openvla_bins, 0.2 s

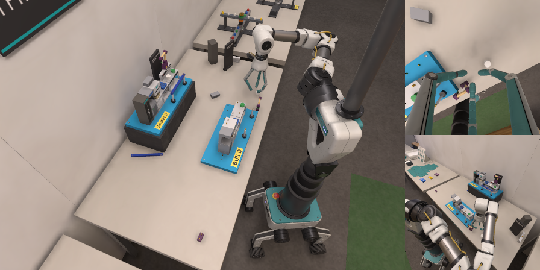R 290 -255 1429, 2 61 79, 99 -12 6, 32, tips 0 -22 199, 19 12 199, -19 11 200. Base. Camera 1084, -3 -60 -80

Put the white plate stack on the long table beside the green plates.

141 124 152 127 140 143 47 128 128 128 128 128 128 128 128 128 128 128 128
